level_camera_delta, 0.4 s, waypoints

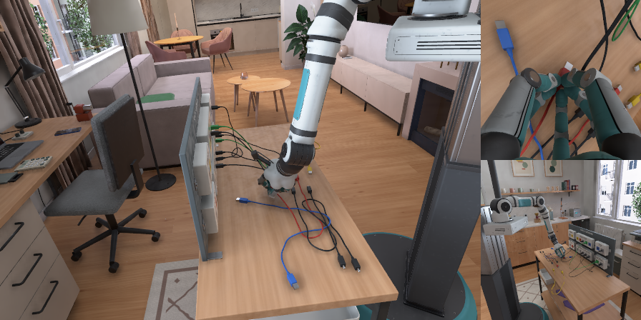R 55 562 820, -25 79 56, 97 19 17, 10, tips 0 -12 145, 12 -4 145, 7 10 145, -7 12 146, -13 -6 145. Base. Camera 1410, -4 48 87, 100 9 0

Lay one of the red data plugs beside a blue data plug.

R463486435500448500497t500501500i499501500m499499499r501498499l502502499
